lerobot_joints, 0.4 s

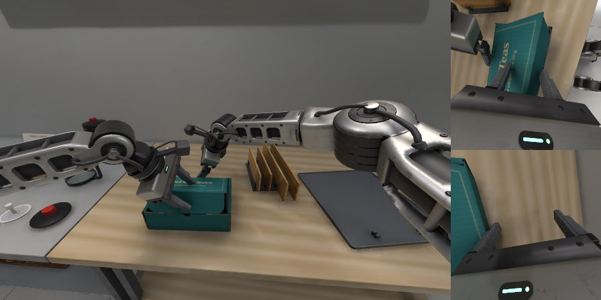R joints 100 5 -114 58 -78 40 -36, 641 50 85, 47 38 -80, 88 -10 47, 109. L joints 86 47 -82 114 -95 64 -33, 453 74 113, 27 -46 -85, -93 9 -35, 59. Torso joints 319. Base. Camera 130 -5 418, 87 -5 -49, -5 -100 0
{"right_j1.pos": 99.7, "right_j2.pos": 4.6, "right_j3.pos": -114.0, "right_j4.pos": 58.2, "right_j5.pos": -78.4, "right_j6.pos": 40.0, "right_j7.pos": -35.8, "right_grip.pos": 99, "left_j1.pos": 85.8, "left_j2.pos": 46.9, "left_j3.pos": -81.8, "left_j4.pos": 114.1, "left_j5.pos": -94.7, "left_j6.pos": 63.9, "left_j7.pos": -32.6, "left_grip.pos": 54, "t1.pos": 318.6, "forward.pos": 0.0, "left.pos": 0.0, "turn_left.pos": 0.0}

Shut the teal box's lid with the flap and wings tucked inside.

{"right_j1.pos": 99.7, "right_j2.pos": 4.6, "right_j3.pos": -114.1, "right_j4.pos": 58.3, "right_j5.pos": -78.5, "right_j6.pos": 39.9, "right_j7.pos": -35.7, "right_grip.pos": 100, "left_j1.pos": 84.2, "left_j2.pos": 47.8, "left_j3.pos": -82.7, "left_j4.pos": 116.4, "left_j5.pos": -97.1, "left_j6.pos": 62.7, "left_j7.pos": -30.9, "left_grip.pos": 64, "t1.pos": 318.5, "forward.pos": -0.1, "left.pos": 0.0, "turn_left.pos": 0.0}
